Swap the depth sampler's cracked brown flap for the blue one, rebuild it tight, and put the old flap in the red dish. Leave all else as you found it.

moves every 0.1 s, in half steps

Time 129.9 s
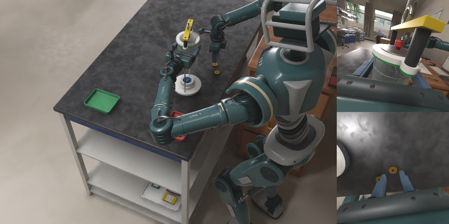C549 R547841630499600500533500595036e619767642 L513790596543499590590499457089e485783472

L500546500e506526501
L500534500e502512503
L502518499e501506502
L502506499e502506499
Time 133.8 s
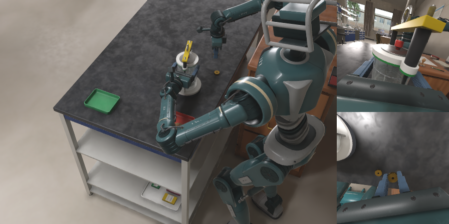C549 R546832630500600500499500600024e619764642 L513818596543499590590499457089e490800473

R498396497499420498500e506452498
R494398492499418498500
R486400486499420498500
R477406475499420498500
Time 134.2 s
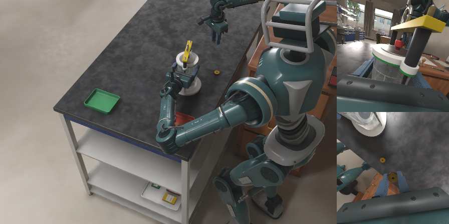C549 R544810628500600500441500581024e619754641 L513818596543499590590499457089e490800473

R471410464498420501500
R464416455498420501500
R459420448500422500500
R455430444500426500500
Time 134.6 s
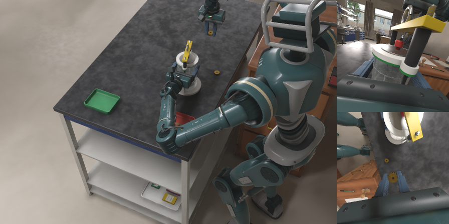C549 R536791617500600500405500532024e610747637 L513818596543499590590499457089e490800473

R454438442500428500500
R451452439500432500500
R450462438500436500500
R447474437500438500500
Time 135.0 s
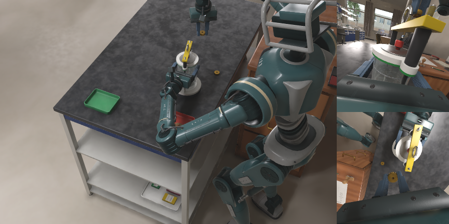C549 R526781603500600500402500481024e597743628 L513818596543499590590499457089e490800473

R447486437500442500500
R448496434498446501500
R448502434498448501500
R447504437500450500500
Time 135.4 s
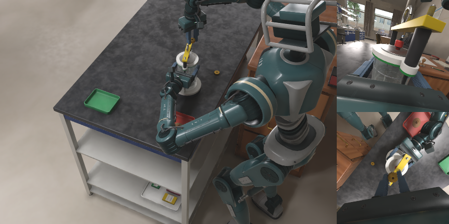C549 R514780589500600500418500443024e584743616 L513818596543499590590499457089e490800473

R451502442500452500500
R463502453498462501500
R474502467500474503500
R485500484501486502500
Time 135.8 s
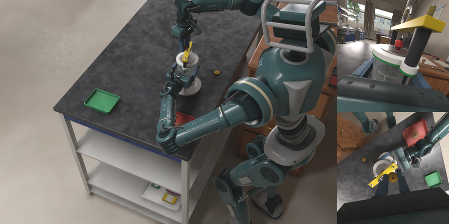C549 R506781580500600500435500424024e576743605 L513818596543499590590499457089e490800473

R493498495
hold
hold
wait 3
R502504499
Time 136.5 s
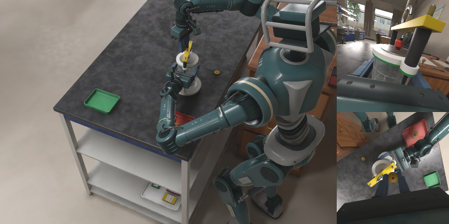C549 R506781579500600500436500423024e575743604 L513818596543499590590499457089e490800473

R503512498
R505520496500498500500
R505526493500496500500
R505528493500490500500
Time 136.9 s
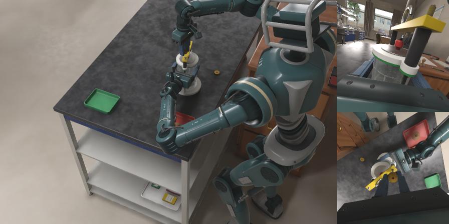C549 R507786578500600500438500422024e575745606 L513818596543499590590499457089e490800473

R505524496500484500500
R503518498500476500500e503504507
R502516499500468500500e502504506
R500516500499466498500e500508503
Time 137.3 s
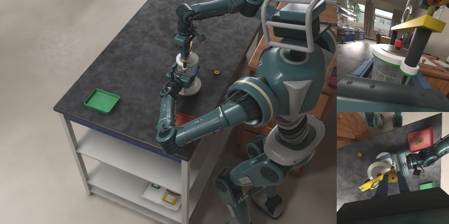C549 R508790578500600500455500411024e576747608 L513818596543499590590499457089e490800473

R501514502499466498500
R500512500500470500500
R500510500500478500500
R502506499500488500500
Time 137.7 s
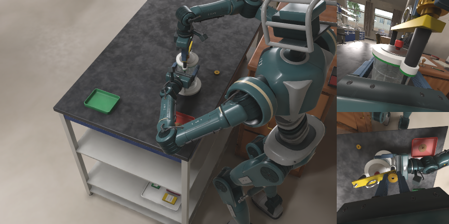C549 R507792578500600500473500404024e576749608 L513818596543499590590499457089e490800473

R502502499500494500500
hold
hold
R502502499500548500500
R502502499500598500500
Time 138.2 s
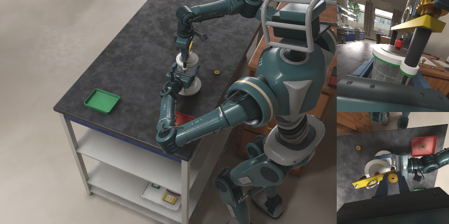C549 R507792578499600500461500408024e576748609 L513818596543499590590499457089e490800473

R502502499500616500500
R502502499500618500500
R502502499500620500500
R502502499500620500500
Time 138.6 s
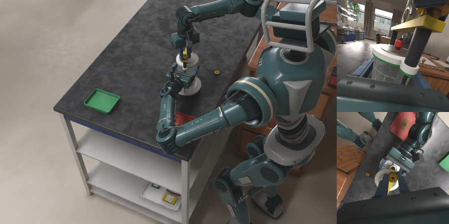C549 R507792578500600500404500472024e576747608 L513818596543499590590499457089e490800473

R503502500500620500500
R503502500502618499500
R503502500502618499500
R503502500502620499500
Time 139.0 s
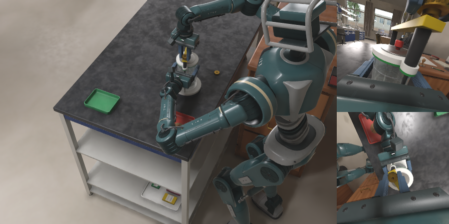C549 R507792578500600500418500558024e576745608 L513818596543499590590499457089e490800473

R503502500502620499500e505482496
R503502500502618499500
R504502499502618499500
R504502499502620499500
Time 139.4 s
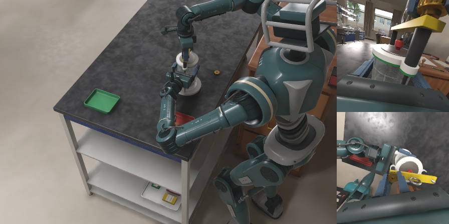C549 R507792578499600500494500600024e577742607 L513818596543499590590499457089e491800473

R504502499502620499500
R504502499502618499500
R504502499502618499500
R503502498502618499500
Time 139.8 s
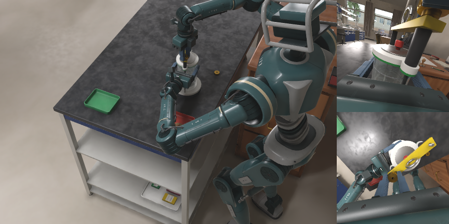C549 R507792578499600500574501567024e578739606 L513818596543499590590499457089e491800473

R503502498500618497500e502478486
R503502498500620497500
R503502498502620499500
R502502499502618499500
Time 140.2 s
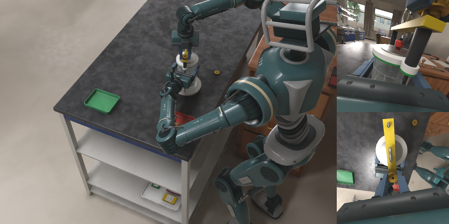C549 R507792578499600500599501483024e578734604 L513818596543499590590499457089e491800473

R502502499500618497500
R502502499499610498500
R502502499500568500500
R502502499502514499510
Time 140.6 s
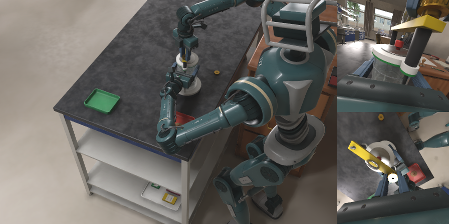C549 R507792578499600500562500421024e579731602 L513818596543499590590499457089e491800473

R502502499499454498500
R500500500499406498500
R500500503500386500500
R500500500500382500500
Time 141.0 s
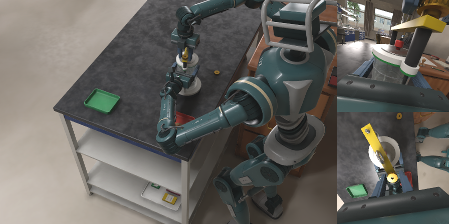C549 R508793578500600500595500468034e578734603 L513818596543499590590499457089e491800473

R500500500498382501500
R498500501498384501500
R498500501500384500500
R500500500500384500500
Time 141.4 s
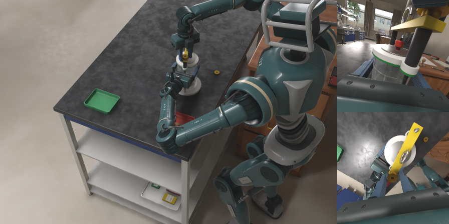C549 R508793578500600500584500554034e578738606 L513818596543499590590499457089e491800473

R500500500500382500500
R500500500500382500500
R500500500500384500500
R500502500499384498500
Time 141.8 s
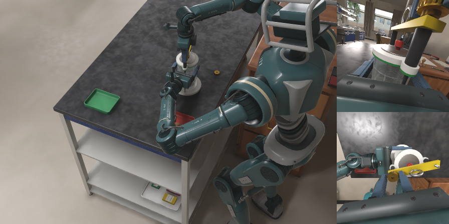C549 R508793578500600500511500599034e577742607 L513818596543499590590499457089e491800473

R500500500499382498500
R499500498498382501500
R500500500498384501500
R500500500500384500500
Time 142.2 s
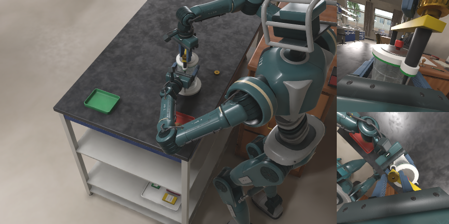C549 R508792578499600500429500570034e576745608 L513818596543499590590499457089e491800473

R500502500500384500500
R500500500499382498500
R501500502499382498500
R500500500500384500500
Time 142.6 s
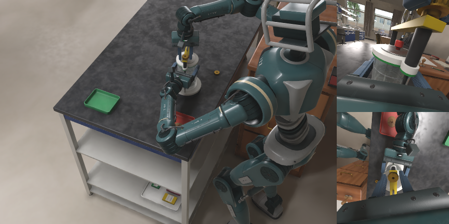C549 R508793578500600500401500488034e576747608 L513818596543499590590499457089e491800473

R500500500500384500500
R500500500500382500500
R500500500500382500500
R500500500499392498500
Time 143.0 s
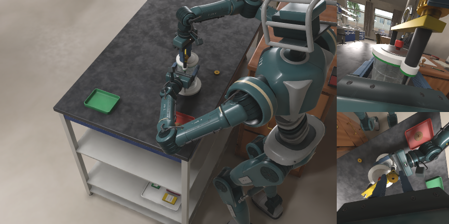C549 R508793578499600500447500415034e576749609 L513818596543499590590499457089e491800473

R500500500499434498500
R500500500500484500482
R500500500500546500500
R500500500500594500500
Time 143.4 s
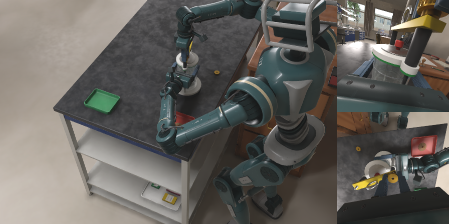C549 R508793578500600500460500409025e575750609 L513818596543499590590499457089e491800473

R500500500503614500500e502484496
R500500500503618500500
R500500500500618500500
R501500502500618500500
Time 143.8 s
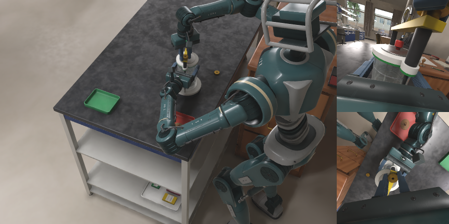C549 R507793578500600500404500473024e576747608 L513818596543499590590499457089e491800473

R501500502500616500500
R501500502500616500500
R501500502502618499500
R503500500502618499500
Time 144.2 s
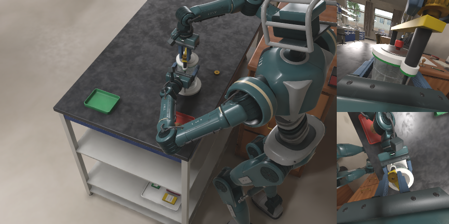C549 R507793578500600500419500558024e576745608 L513818596543499590590499457089e491800473

R503500500502616499500
R503500500502616499500
R503500500502618499500e506480495
R503500500502618499500
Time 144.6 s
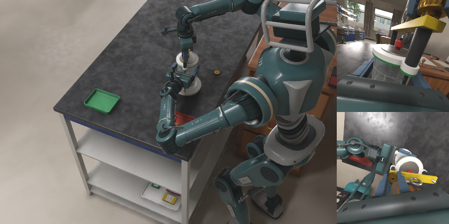C549 R507793578500600499495501600024e577742607 L513818596543499590590499457089e491800473

R504500499502616499500
R504500499502616499500
R504500499502616499500
R503500498502618499500
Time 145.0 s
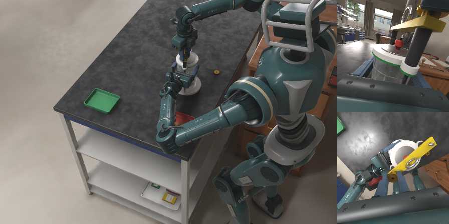C549 R507793578499600499575501566024e578739606 L513818596543499590590499457089e491800473

R503500498502618499500
R503500498502616499500
R503500498502616499500
R503500498500616497500
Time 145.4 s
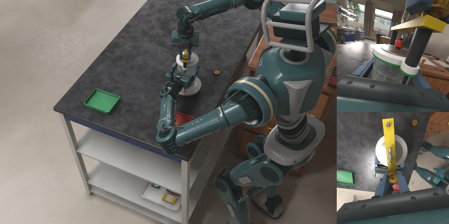C549 R507793578499600500599501483024e578735604 L513818596543499590590499457089e491800473

R500500497499616498500
R500500497500610500500e502478483
R500500497500568500500
R500500497500522500500
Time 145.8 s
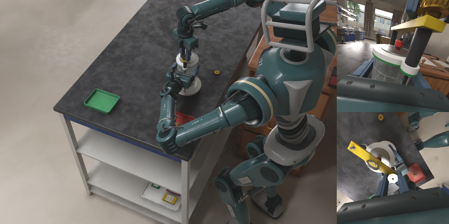C549 R508793578500600500561500421024e579731602 L513818596543499590590499457089e491800473

hold
hold
R500500497500450500510
R500500497499400498500
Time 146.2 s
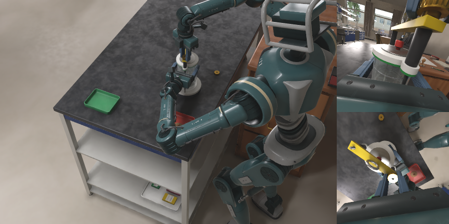C549 R508793578500600500571500430028e579732602 L513818596543499590590499457089e491800473

R500500500500382500500
R500500503500382500500
R501500502500382500500
R500500500500384500500
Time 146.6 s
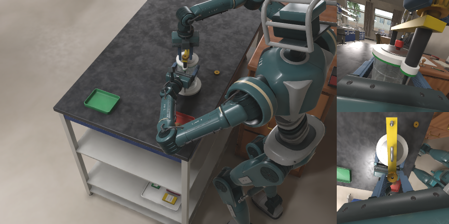C549 R508793578500600500599500512034e578736605 L513818596543499590590499457089e491800473

R500500500500384500500
R498502501499382498500
R498500501499382498500
R500500500500384500500
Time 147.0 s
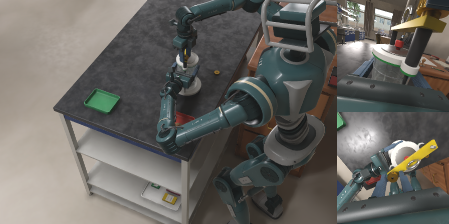C549 R507793578500600500552500585034e577740606 L513818596543499590590499457089e491800473

R500500500498384501500
R500502500497384500500
R500500500500382500500
R500500500500382500500
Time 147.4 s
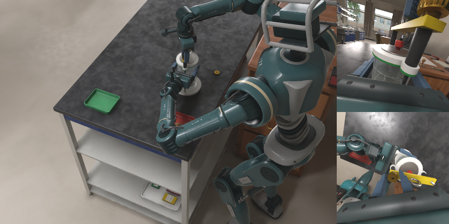C549 R508793578500600500466500594034e577744608 L513818596543499590590499457089e491800473

R500500500500384500500
R500500500500384500500
R500500500499382498500
R500500500499382498500
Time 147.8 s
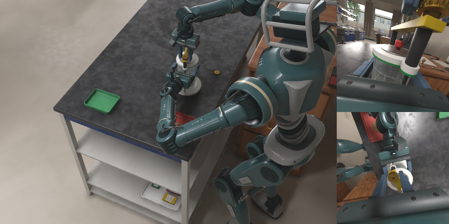C549 R508793578500600500405500532034e576746608 L513818596543499590590499457089e491800473

R500502500500384500500
R500500500500384500500
R500500500499382498500
R500500500499382498500
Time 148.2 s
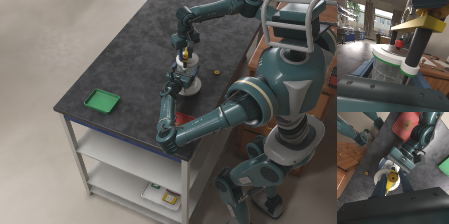C549 R508793578500600500416500446034e576749608 L513818596543499590590499457089e491800473

R500500500500384500500
R500500500500392500500
R500500500500432500500
R500500500500484500482
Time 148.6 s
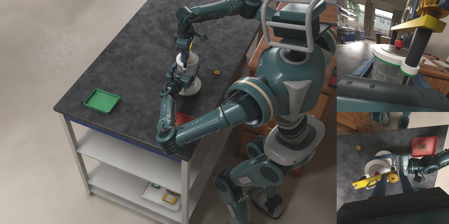C549 R508793578500600500473500404034e575750609 L513818596543499590590499457089e491800473

R500500500500546500500
R500500500500596500500e500488497
R500500500500614500500
R500500500500616500500
